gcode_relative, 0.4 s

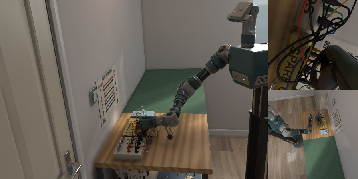R 644 -196 71, 8 -93 -37, 100 7 3, 0, tips 15 38 106, 19 53 108, 7 45 63, -10 42 56, -22 42 51. Base. Camera 1123 1205 851, -28 -89 -34, -94 33 -8

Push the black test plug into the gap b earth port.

G91 G1 X-1.2 Y0.0 Z-3.3
